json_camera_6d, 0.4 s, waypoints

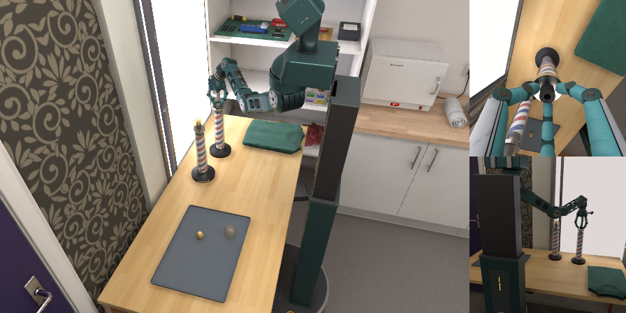R -89 -288 1814, 2 77 64, 91 25 -32, 31, tips 0 -24 152, 21 12 152, -21 12 152. Base. Camera 1271, -1 -77 -64
{"arm": {"position": [-0.089, -0.288, 1.814], "rotation": [0.406, -0.588, 0.699, 0.914, 0.248, -0.322], "gripper": 0.031, "thumb": [0.000, -0.024, 0.152], "index": [0.021, 0.012, 0.152], "middle": [-0.021, 0.012, 0.152]}, "base": [0.000, 0.000, 0.000]}

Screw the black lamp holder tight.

{"arm": {"position": [-0.089, -0.290, 1.816], "rotation": [-0.279, -0.611, 0.741, 0.960, -0.185, 0.208], "gripper": 0.029, "thumb": [0.000, -0.023, 0.152], "index": [0.019, 0.011, 0.152], "middle": [-0.020, 0.011, 0.152]}, "base": [0.000, 0.000, 0.000]}
